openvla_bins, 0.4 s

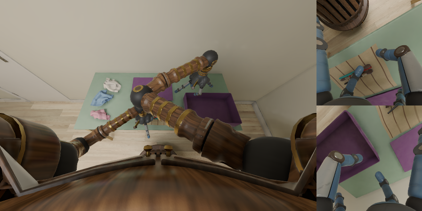R 275 -121 816, 1 46 89, -19 -87 45, 55, tips 0 -37 179, 144 0 159, 0 38 179, -141 0 162. L -114 144 944, 0 47 89, -97 22 -11, 53, tips 0 37 179, 141 0 162, 0 -36 179, -144 0 159. Base. Head 0 62. Camera 1785, 0 -47 -89

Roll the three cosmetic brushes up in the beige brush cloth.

128 128 128 128 127 130 53 128 133 128 128 128 128 128 123 128 128 128 128 126 129 131 127 122 118 51 128 122 128 128 128 128 128 133 128 128 128 128 128 128 128 128 128
